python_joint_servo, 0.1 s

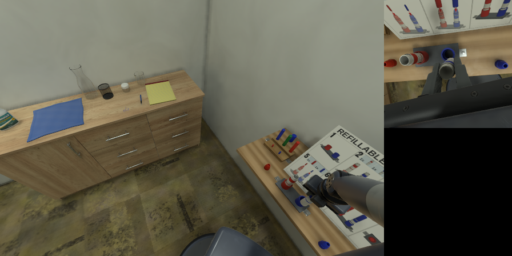R joints 7 20 120 -12 21 -157, 421 -60 131, 32 -11 -94, -33 -94 0, 24. Torso joints 549. Base. Camera 4 199 732, 54 38 -75, 58 -81 0
arm.servo_j([0.120, 0.351, 2.090, -0.208, 0.365, -2.740])
arm.gripper.move(0.024)
torso.move(0.549)
base.move(0.000, 0.000, 0.000)

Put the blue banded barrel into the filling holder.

arm.servo_j([0.123, 0.371, 2.061, -0.201, 0.374, -2.749])
arm.gripper.move(0.000)
